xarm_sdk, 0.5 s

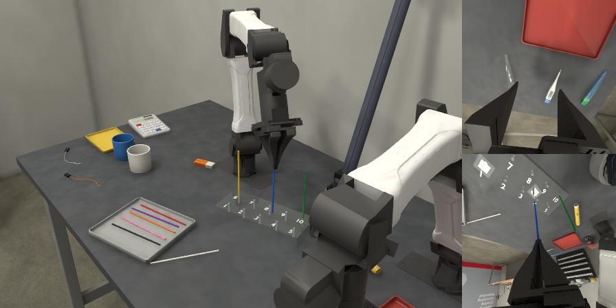R 195 -59 177, 24 40 -88, -86 50 -1, 3. L 399 296 109, -5 -1 -100, 5 100 -2, 75. Camera 822 521 655, -58 -67 -47, -75 66 -2
right.set_servo_cartesian([195.4, -59.1, 177.0, -179.6, 28.0, -120.0])
right.set_gripper_position(30)
left.set_servo_cartesian([398.6, 296.5, 108.8, -179.0, -2.8, 177.0])
left.set_gripper_position(850)

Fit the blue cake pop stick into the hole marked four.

right.set_servo_cartesian([194.5, -49.3, 170.1, -179.4, 28.3, -118.3])
right.set_gripper_position(0)
left.set_servo_cartesian([398.7, 296.4, 108.8, -179.0, -2.8, 177.0])
